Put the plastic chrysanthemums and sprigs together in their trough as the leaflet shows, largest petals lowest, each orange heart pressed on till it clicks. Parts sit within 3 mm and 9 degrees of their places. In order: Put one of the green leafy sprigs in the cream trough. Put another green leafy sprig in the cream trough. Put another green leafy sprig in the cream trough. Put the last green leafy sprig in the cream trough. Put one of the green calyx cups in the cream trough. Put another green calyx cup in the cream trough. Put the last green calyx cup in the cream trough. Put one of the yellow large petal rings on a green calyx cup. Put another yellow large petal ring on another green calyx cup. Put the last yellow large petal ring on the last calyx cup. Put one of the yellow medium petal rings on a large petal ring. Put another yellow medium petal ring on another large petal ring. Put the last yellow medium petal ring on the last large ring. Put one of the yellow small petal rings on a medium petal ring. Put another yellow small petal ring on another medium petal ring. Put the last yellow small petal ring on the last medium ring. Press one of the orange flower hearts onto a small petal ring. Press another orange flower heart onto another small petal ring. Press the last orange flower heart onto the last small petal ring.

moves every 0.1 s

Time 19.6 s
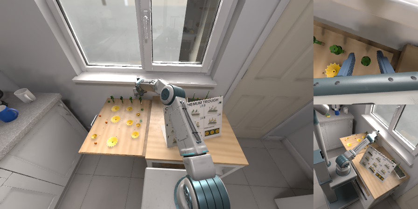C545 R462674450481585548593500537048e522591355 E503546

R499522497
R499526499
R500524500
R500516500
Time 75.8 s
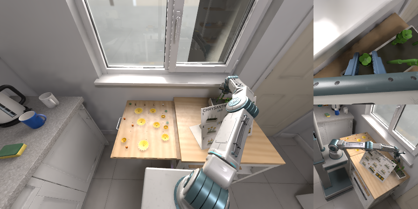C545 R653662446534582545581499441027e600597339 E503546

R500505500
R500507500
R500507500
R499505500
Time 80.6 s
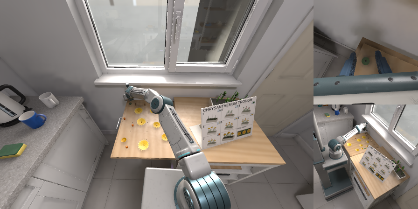C545 R436685448471580553588500548042e509607354 E503546

R495521501
R500511501
hold
hold
hold
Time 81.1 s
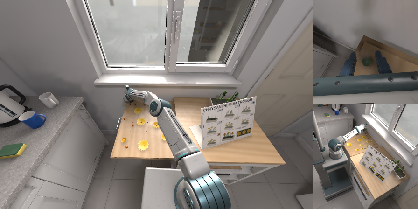C545 R436690448471580553587500549042e508613354 E503546

hold
R500509500
R501517499
R500521499
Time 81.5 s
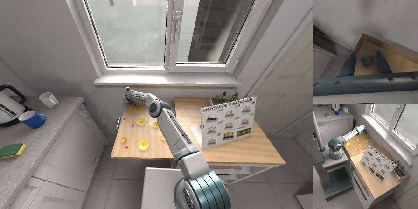C545 R436694448471580553587500548042e507615354 E503546

R500516499
R500510499
R500505500
hold
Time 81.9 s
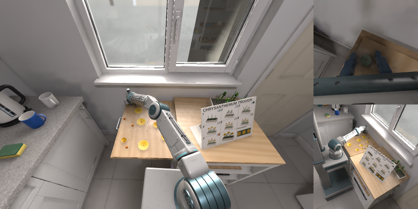C545 R436698448471580553587500548042e506619354 E503546

hold
hold
R500500500500500500460
hold
hold
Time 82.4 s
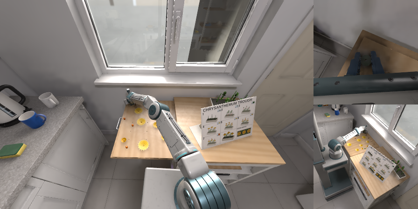C545 R436698448471580553587500548022e506619354 E503546

hold
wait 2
R501490500
R503479500
R513468500500503500500e517468505
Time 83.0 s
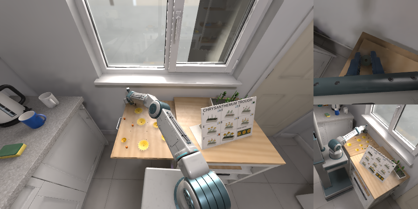C545 R436694448471580553588500548022e507615354 E503546

R525465499499505500500e523458505
R541464500499508499500e528449502
R555468499498511499500e532448499
R563472499498513499500e533451497
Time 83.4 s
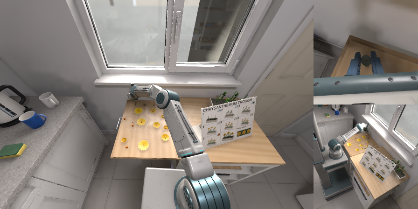C545 R451680448477580555592500538022e518595355 E503546

R566476499498514499500e532457494
R566478498498514499500
R567479498498514500500
R567479498498514500500
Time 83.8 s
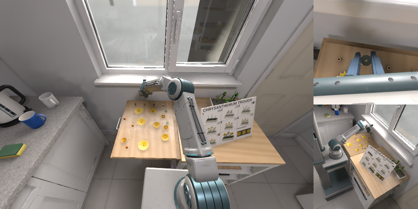C545 R478670447488581557598500520022e531578352 E503546

R567480498498514500500
R566481497499513499500e528475488
R566482496500513500500e528477487
R567483495500513500500e525478486
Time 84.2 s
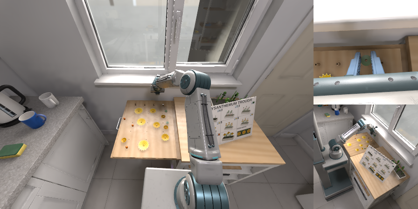C545 R506662446499582557600500501022e542567346 E503546

R567483495500513500500e523480486
R567484495500513499500e523483486
R567485495501513499500e523485486
R567485494501513500500
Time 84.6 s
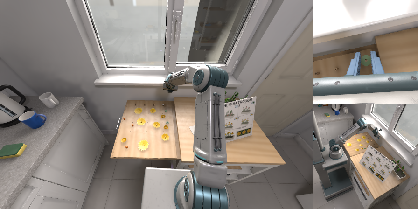C545 R534655445511582557598500482022e552559340 E503546

R567485494501513500500
R567485494500513500500
R567485495500513499500
R567485495501513499500
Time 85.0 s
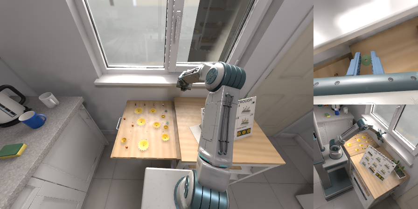C545 R563649442521581555593500464022e561555335 E503546

R566487494501513500500e523498491
R567487494501513500500e525501492
R568487494500513500500e524503494
R566488495500513499500e522506496
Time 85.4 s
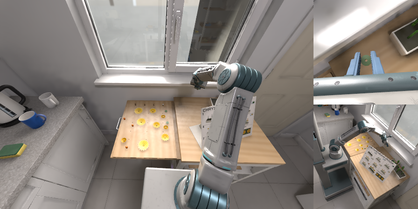C545 R591643440531581550585500447022e571555332 E503546

R566488494501514499500
R567489494501514499500
R567490494501513499500
R564496494500512499500
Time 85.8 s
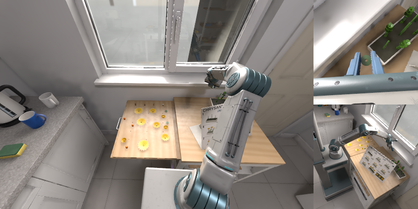C545 R619639438541580544573500431022e580559331 E503546

R558502495500511500500
R544513496500509500500
R528522498501505499500e512519507
R513524499501502499500e507513505
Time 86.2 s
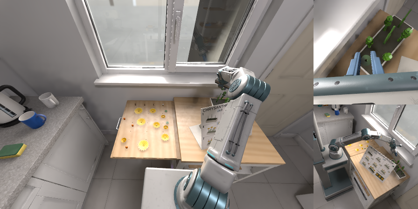C545 R637642436546580538564500423022e586567334 E503546

R504519500e503508504
R499510500
R499504500
hold
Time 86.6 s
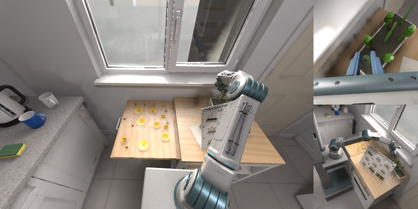C545 R639649436547579539563500422022e587569335 E503546

hold
hold
R499502501
R500504501
R500506502
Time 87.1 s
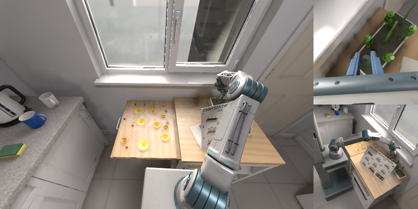C545 R639650437547579539563500422022e587570335 E503546

R501505502
R502504502
R502502501
R502501500
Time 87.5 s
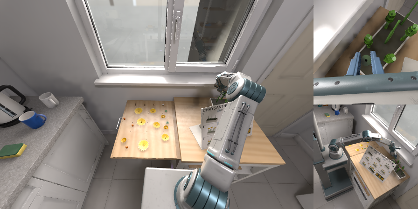C545 R640652437547580539563500422022e587571336 E503546

R501501500
R501503500
R501505500
R501507500
R501499501
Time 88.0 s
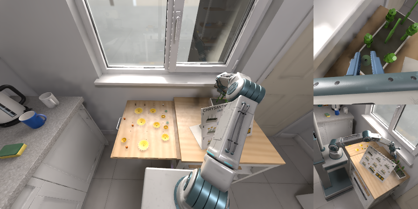C545 R640653437547580538563500422022e587572336 E503546

hold
hold
hold
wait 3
R501502501
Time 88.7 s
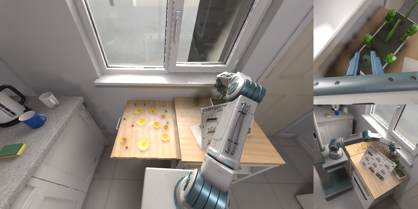C545 R640652437547580538563500422022e587572336 E503546

R501505501
R501507501
R502507501
R502507501
